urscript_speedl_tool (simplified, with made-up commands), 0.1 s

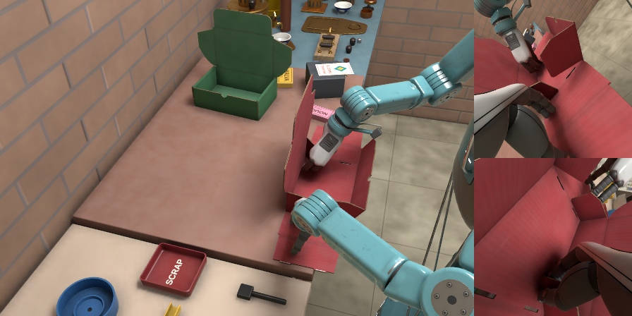R 168 834 974, -21 83 52, -63 29 -72, 3, tips 17 33 125, 20 47 121, 5 53 124. L 97 831 719, -27 96 6, -16 2 -99, 73, tips 15 -3 124, 21 -91 125, 4 -91 125. Base. Camera 849, -3 64 77, 100 5 0

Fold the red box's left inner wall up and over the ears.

right: speedl(in_tool([0.000, 0.000, 0.000, 0.00, 0.00, 0.00]), a=5)
right: rq_move(255)
right: set_thumb([0.000, 0.000, 0.000])
right: set_index([0.000, 0.000, 0.000])
right: set_middle([0.000, 0.000, 0.000])
left: speedl(in_tool([-0.041, -0.003, 0.008, 0.06, 0.04, 0.11]), a=5)
left: rq_move(63)
left: set_thumb([0.000, 0.000, 0.000])
left: set_index([0.000, 0.000, 0.000])
left: set_middle([0.000, 0.000, 0.000])
set_base([0.000, 0.000, 0.00])
